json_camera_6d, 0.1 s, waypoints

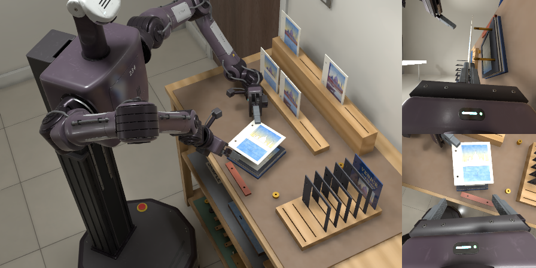R 70 47 1760, 49 27 83, 72 42 -56, 110. L 198 -42 1914, 3 77 -64, 8 64 77, 2. Base. Camera 1498, -6 -67 -74
{"right": {"position": [0.070, 0.047, 1.760], "rotation": [0.498, -0.867, -0.012, 0.716, 0.419, -0.558], "gripper": 0.110}, "left": {"position": [0.198, -0.042, 1.914], "rotation": [-0.996, 0.074, 0.039, 0.078, 0.637, 0.767], "gripper": 0.002}, "base": [0.000, 0.000, 0.000]}

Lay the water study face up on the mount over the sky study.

{"right": {"position": [0.071, 0.048, 1.760], "rotation": [0.509, -0.861, -0.014, 0.713, 0.431, -0.553], "gripper": 0.110}, "left": {"position": [0.200, -0.036, 1.921], "rotation": [-0.996, 0.082, 0.040, 0.083, 0.635, 0.768], "gripper": 0.000}, "base": [0.000, 0.000, 0.000]}
